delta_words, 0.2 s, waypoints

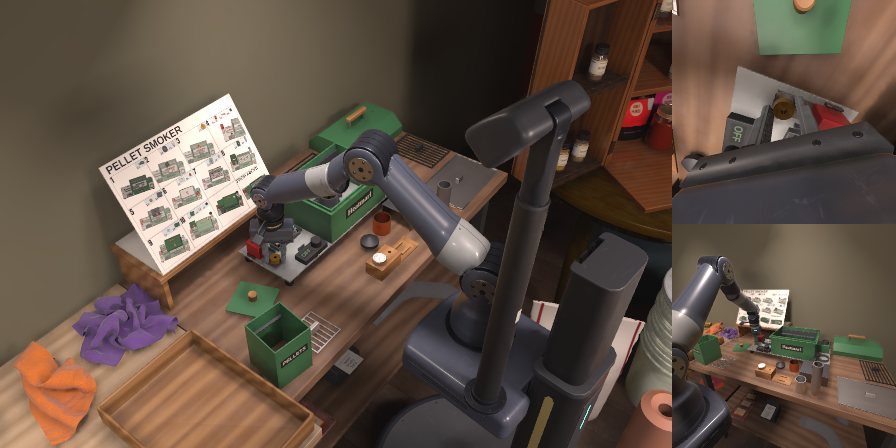R -180 1216 1237, 0 100 0, -100 0 0, 34. Base. Camera 1278, -1 66 75, 100 1 0

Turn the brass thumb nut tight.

R right 0 ccw 10 B500500500
